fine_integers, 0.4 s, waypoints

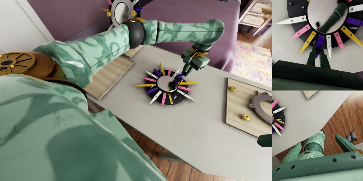R 384 -155 256, 0 0 -100, 0 -100 0, 110. L 643 146 59, -1 0 -100, 27 96 -1, 13. Base. Head 48 57. Camera 192 52 455, 36 40 -84, 74 -67 0
38358,-15515,25574,31409,10,-28,11000,64291,14591,5901,-4263,-31072,79,1325,0,0,0,8354,9958

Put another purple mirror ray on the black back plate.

38340,-15499,25582,31409,8,-19,11000,64517,14668,4320,-4258,-31067,82,22,-3,-5,0,8348,9957
